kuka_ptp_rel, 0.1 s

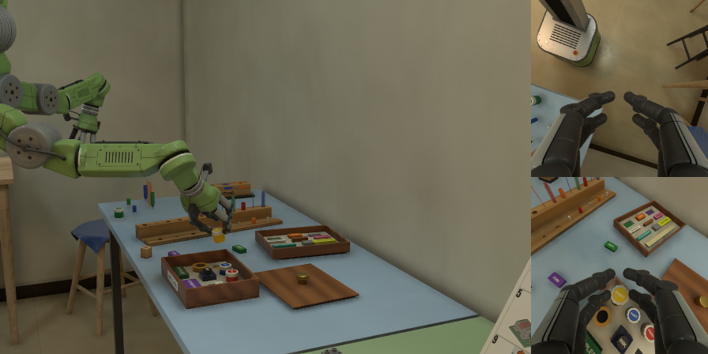R joints 24 -18 65 43 63 -85 36, 579 -260 126, 54 41 -74, 70 -70 12, 10, tips 18 -13 147, 18 13 147, -18 21 149, -18 -20 149. L joints 48 11 56 34 105 151 -5, 341 562 172, -31 -4 -95, -32 95 6, 11, tips 18 13 147, 18 -14 147, -18 -26 147, -18 28 147. Torso joints 767. Base. Camera 99 -1677 572, 38 90 -21, 92 -39 1

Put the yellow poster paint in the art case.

R: PTP_REL {A1 0.05, A2 -0.47, A3 0.30, A4 0.34, A5 0.06, A6 -0.11, A7 0.05}
L: PTP_REL {A1 0.17, A2 -0.29, A3 0.31, A4 0.08, A5 -0.01, A6 0.06, A7 -0.22}
SET_base({forward 0.5, left -0.1, turn_left 0.00})
